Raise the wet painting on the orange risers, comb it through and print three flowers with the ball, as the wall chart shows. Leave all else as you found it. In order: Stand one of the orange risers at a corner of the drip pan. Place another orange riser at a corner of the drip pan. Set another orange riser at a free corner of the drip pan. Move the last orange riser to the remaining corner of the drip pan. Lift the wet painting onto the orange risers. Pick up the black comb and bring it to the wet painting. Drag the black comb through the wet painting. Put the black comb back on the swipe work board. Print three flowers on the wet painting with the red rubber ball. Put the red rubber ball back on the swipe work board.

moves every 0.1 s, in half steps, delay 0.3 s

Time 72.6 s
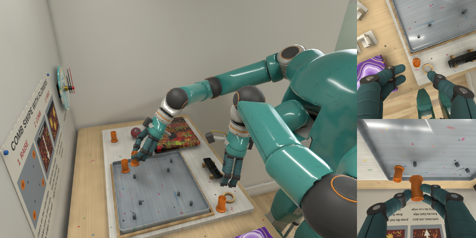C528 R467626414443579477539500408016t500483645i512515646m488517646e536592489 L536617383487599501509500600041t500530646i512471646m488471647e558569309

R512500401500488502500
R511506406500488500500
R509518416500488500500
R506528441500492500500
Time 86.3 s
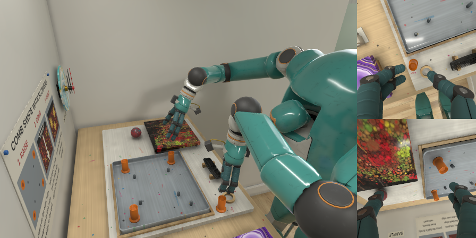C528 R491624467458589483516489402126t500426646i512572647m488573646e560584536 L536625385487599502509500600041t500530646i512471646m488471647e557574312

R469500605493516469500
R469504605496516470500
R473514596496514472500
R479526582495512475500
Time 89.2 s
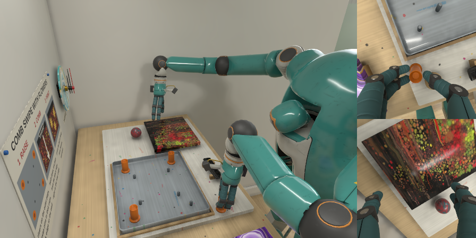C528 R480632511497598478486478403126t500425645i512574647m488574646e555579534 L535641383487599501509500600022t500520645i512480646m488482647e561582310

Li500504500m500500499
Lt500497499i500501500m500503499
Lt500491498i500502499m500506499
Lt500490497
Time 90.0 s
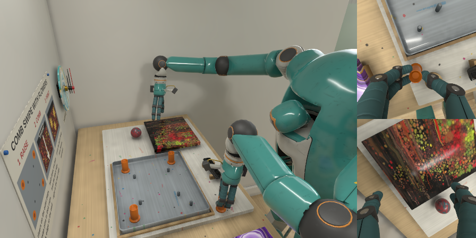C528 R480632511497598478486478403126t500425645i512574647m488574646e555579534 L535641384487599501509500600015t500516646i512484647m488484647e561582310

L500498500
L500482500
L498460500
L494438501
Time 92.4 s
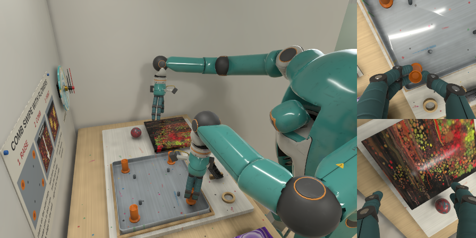C528 R480632511497598478486478403126t500425645i512574647m488574646e555579534 L512637386487599502514500599015t500516645i512485646m488484646e554578319

L500506500t500498500i500501500m500502500
L500502500t500501500i500499500m500499500
Lt500502500i500498500m500498500
Lt500503500i500496500m500497500
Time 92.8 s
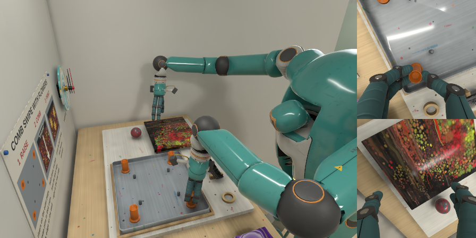C528 R480632511497598478486478403126t500425645i512574647m488574646e555579534 L512639386487599502515500599015t500517646i512484646m488484647e554580319

Lt500504500i500495500m500496500
Lt500505500i500495500m500495500
hold
hold
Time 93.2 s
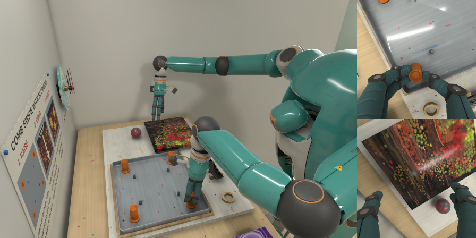C528 R480632511497598478486478403126t500425645i512574647m488574646e555579534 L512639386487599502515500599022t500520646i512481647m488481647e554580319

hold
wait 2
L500482500t500508500i500492500m500492500
L500462500t500516500i500484500m500484500
L500440500t500523500i500477500m500477500
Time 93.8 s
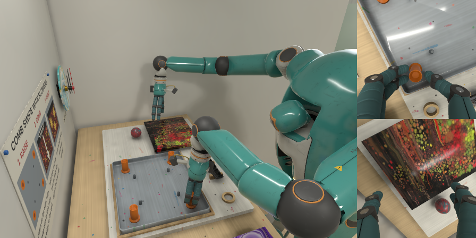C528 R480632511497598478486478403126t500425645i512574647m488574646e555579534 L512639386487599502515500599029t500524646i512477647m488477647e554580319

L499428506502498498500t500526500i500474500m500474500
L494434532504496499500t500524499i500472499m500473499
L490454561508492498500t500527499i500477500m500473499
L486476587510488498500t500520499i500481499m500484500
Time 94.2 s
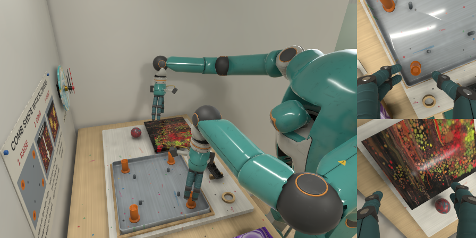C528 R480632511497598478486478403126t500425645i512574647m488574646e555579534 L512627387487599503514499599074t500547646i512455647m488455648e552573319

L484492597512486499500t500510501i500488500m500490500
L482500600513484501500t500504500m500495500
L482500600513484501500t500503499i500498500
L482500600512486499500t500501499
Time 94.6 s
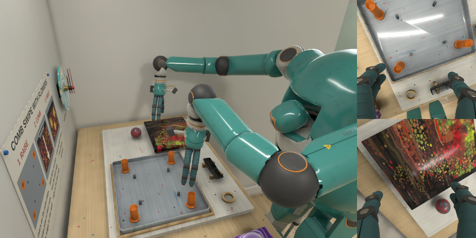C528 R480632511497598478486478403126t500425645i512574647m488574646e555579534 L509621404488599509506492600126t500573646i512428647m488429647e546572332

L482500600514486499500
L484500599515486501500
L484500599513486501500
L482500600513486501500
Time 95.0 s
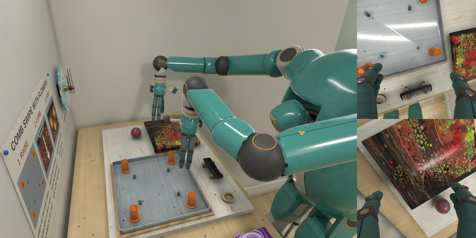C528 R480632511497598479486478403126t500425645i512574647m488574646e555579534 L505621427487598517494483598126t500575645i512426647m488426647e542573349

L482500600513484501500e506506585
L484500599515484501500
L484502599515486501500
L483508592513486501500
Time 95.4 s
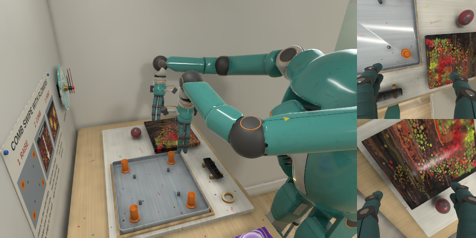C528 R480632511497598479486478403126t500425645i512574647m488574646e555579534 L502621449484596524483473595126t500574645i512426647m488426647e542573368

L486518579511488502500
L492526549
L496530519502498502500
L498520502
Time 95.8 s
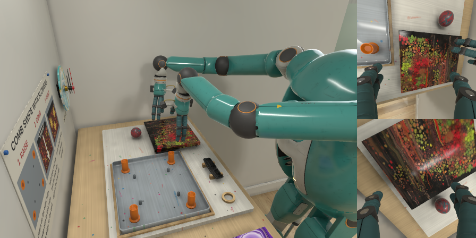C528 R480632511497598478486478403126t500425645i512574647m488574646e555579534 L498623470482593531473465590126t500574645i512426647m488426647e547573387

hold
hold
hold
R501510496 L498510502
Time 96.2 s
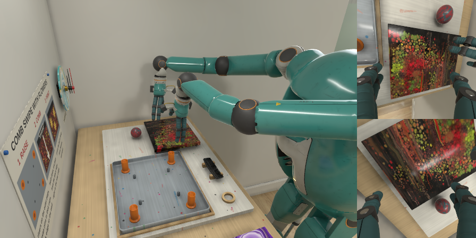C528 R480632511497598478486478403126t500425645i512574647m488574646e555579534 L498627472481593532473464589126t500575645i512426647m488426647e548574390

R502520491 L497522503
R504528489 L497534505
R503532487 L497538507
R502530489 L499534506
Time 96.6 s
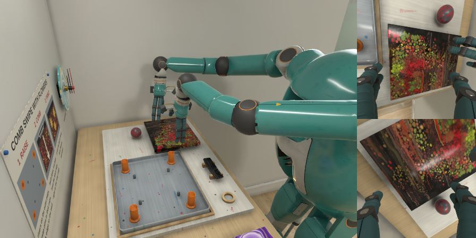C528 R480634510497598478486478403126t500425645i512574647m488574646e555580534 L498630472481593532472464589126t500575645i512426647m488426647e549575391

R501524494 L499528504
R501516496 L499518506
R503508493 L497508507
R504502489 L496502509
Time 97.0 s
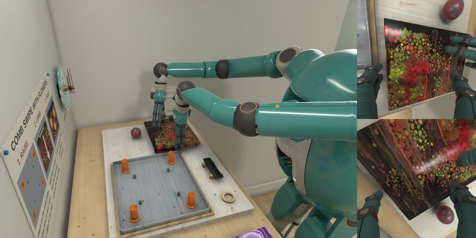C528 R481640508497598478486478403126t500425645i512574647m488574646e555583533 L497637474481593532473464589126t500575645i512426647m488426647e551578394

R504500489 L498500511
R502500491498500500500 L498500509
R502500491t500503501 L498500509m500502500
Lm500503501
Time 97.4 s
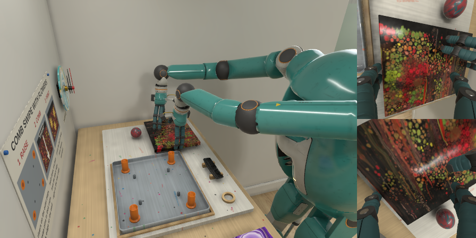C528 R481641506497598479487479403126t500423645i512574647m488574646e556584533 L497638475481593531473464589126t500574645i512425646m488424646e552577397

Rt500506502 L499500506i500504502m500505502
Rt500507503 Li500505502m500506502
Lm500507502
Rt500508503 Li500507503m500508503
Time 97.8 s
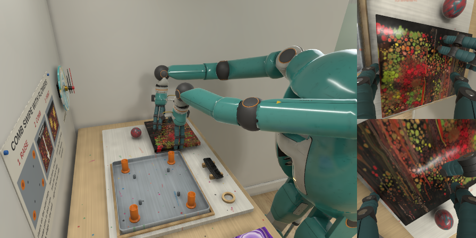C528 R481641505497598478487478403126t500421644i512574647m488574646e556584533 L496638476481593531472465589126t500575645i512422645m488422645e554576400

R501498494t500509504 Li500507503m500509503
L499496506i500508503m500509504
R500490492t500510504 L499488506m500510504
R500482492t500511504 L502480508i500509503
R500478492t500512505 L502478508i500510504m500512505
R503478493t500512505 L504480507
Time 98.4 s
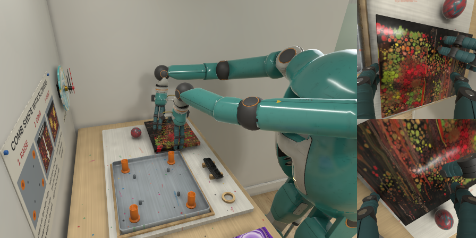C528 R481641505497598478487478403126t500421644i512574647m488574646e556584533 L496638476481593531472465589126t500575645i512423645m488422645e554576400

Rt500513505 L501486506i500511504m500513505
R500494492 L499492506i500512504m500514505
Rt500513505 Li500512504m500514505
Rt500514505 Lm500514505
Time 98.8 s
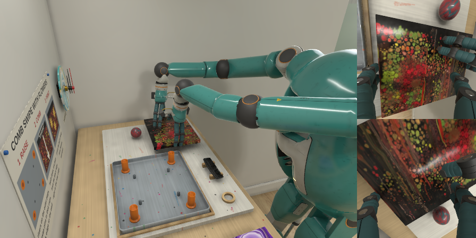C528 R482637506497598479487478403126t500422644i512574647m488574646e556583534 L496634476481593531472465589126t500575645i512423645m488423645e553574399

Li500512504m500515505
R502496489t500515505 L502494508
R502482489 L502480508m500515505
R500464490t500515505 L502462508i500513504m500516505
R500448490t500515505 L502444510504500501500i500513505
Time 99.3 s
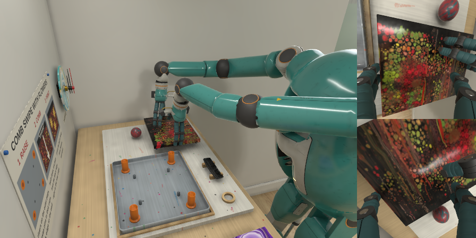C528 R482636506497598479487479403126t500423645i512574647m488574646e556582534 L496634476481593530472465590126t500575645i512425646m488424646e553574399

R501440484 L501436506m500516505
R500448461t500515505 L498446482i500513505m500516505
R496466433t500516505 L497464456
R494484413 L492484434m500517505e472518418
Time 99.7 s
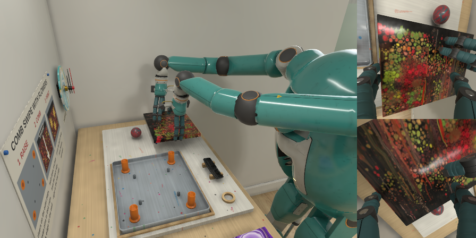C528 R481626505497598479487479403126t500424645i512574647m488574646e555578534 L496624475481593530472465589126t500575645i512425646m488424646e550569397

R492494406 L491494426e478524415
R491498402t500516505 L492498424i500514504m500517505e482522416
R493500401t500516505 L492498426m500517506e487520417
R493498401t500517505 L491498426m500517506
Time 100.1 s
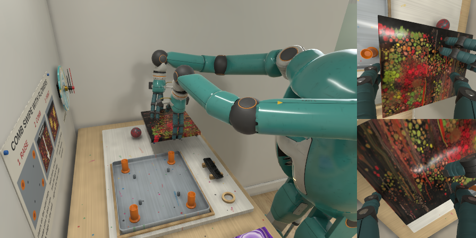C528 R480622491497598479487479403126t500424645i512574647m488574646e550578529 L494619461481593530472465589126t500575645i512425647m488425646e544572380

R493500401 L492500424m500518506
R493498401 L491496426
R493500401 L491498426
R493500401t500517506 L492498426
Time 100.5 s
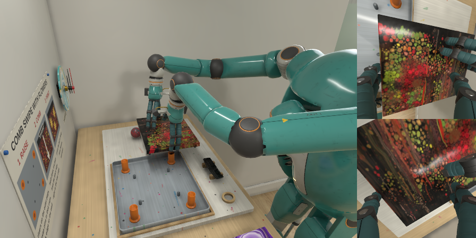C528 R477623473497598480487479403126t500424645i512574647m488574646e543580519 L492620442481593530472465589126t500575645i512426646m488425647e542575361

R493500399 L492498426
R495500401 L491498426
R495500401496502501500t500518506 L491498426m500519505
R495498401 L491498426
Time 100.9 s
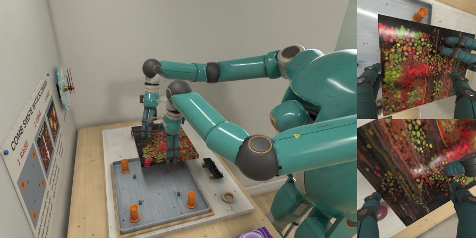C528 R475623454497598480487479403126t500424645i512574647m488574646e537581506 L490620423481593530472465589126t500575645i512426646m488425647e543577345

R493498401 L491498426
R493498401 L489496431
R497500407t500518505 L490496435
R498498425 L494498452
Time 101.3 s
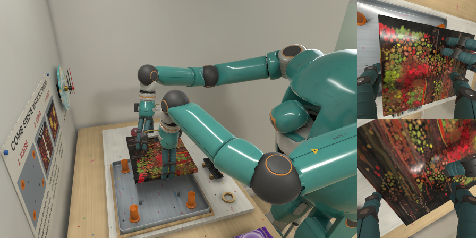C528 R473623436497598479487479403126t500424646i512574647m488574646e532580492 L488621405481593530472465589126t500575645i512426647m488426647e547577332

R500496443 L496498472
R503498465 L497496495
R504498479
hold
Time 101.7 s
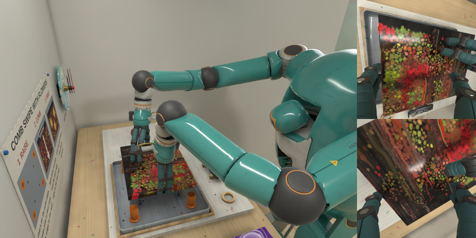C528 R471624422497598480487479403126t500425645i512574647m488574646e530578480 L486621391481594530472465589126t500575645i512426647m488426646e551577323

hold
R509506486496500499500e500500502 L504504511504500501500
R512516487 L511512512e504518501
R510518488495500497500 L509514512504500499500
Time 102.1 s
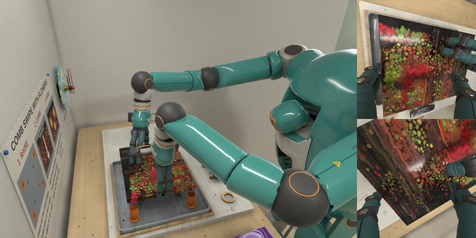C528 R471624422497598480487479403126t500425645i512574647m488574646e530578479 L486621391481594530471466589126t500575645i512426647m488426646e551577323

R508516488 L505514513i500512504
R505512487 L501512512
R505510487 L501510512i500511504
R505508487t500516505 L501508512
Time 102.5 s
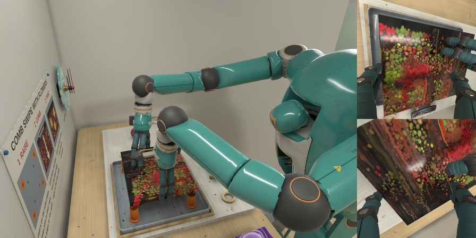C528 R472628422498598479488479403126t500426646i512574647m488574646e531579480 L488625390482594530470466589126t500575645i512427647m488426647e552580323

R505508487 L499506513
L499502513
hold
hold
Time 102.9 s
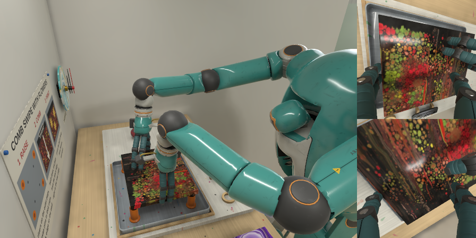C528 R472630422498598479488479403126t500426646i512574647m488574646e531580480 L488627390482594530470466589126t500575645i512427647m488426647e552581323

R501498496t500515505 L503496503i500510504m500517505
R498496502 L505494495
R498490509 L506490491i500509503
R496484511t500510503 L506484489502500502500i500506501m500513503
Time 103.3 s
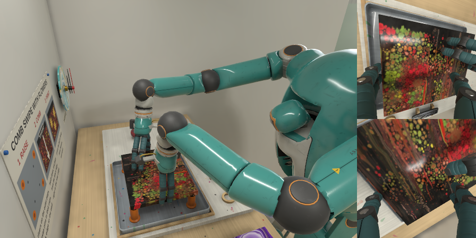C528 R472630422498598479488479403126t500427646i512574647m488574646e531580480 L488627390482594530471466589126t500575645i512428648m488428647e553581322

R498472509t500506501 L504470491i500503500m500509502
R503462505500500500500t500502500 L505458493500502500500t500495500i500496498m500499499
R524458507504496499500t500496499 L506454489496512501500t500487500i500491497m500490497
R549460508506492501500t500489497 L507456484492522500500t500487500m500488496
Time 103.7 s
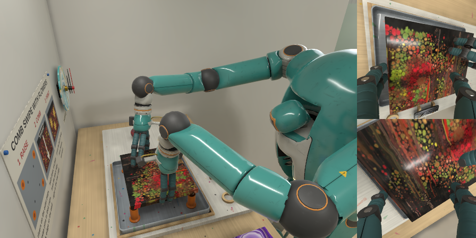C528 R471627425498597477488477403120t500437650i512574647m488574646e531579482 L489624388481593531471464589120t500575645i512436650m488439650e554580319

R573476507506486501500t500489496 L509470484490530500500t500489499i500495498
R591496505508482500500 L509486484488534501500t500491500i500497499
R597506504510482500500 L509496484487534499500t500493500
R597504504510482500500e509510535 L509494484487534499500m500499500
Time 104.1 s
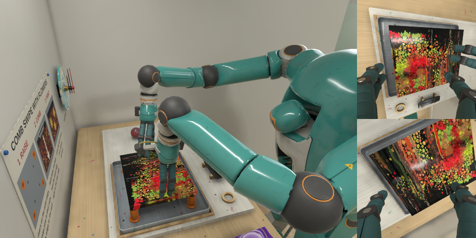C528 R479619426498598480493480402126t500430648i512574647m488574646e531578487 L490615385485594529482468593116t500562646i512428647m488430648e553575318

R597506504510482500500t500499500e506490536 L509494484488534501500t500497500m500499500
R597506504510480500500e501474533 L509494484488534501500t500498500
R597506504510480500500e501474524 L507494486486534501500
R597506504510482500500e501484514 L507496486486534501500t500499500
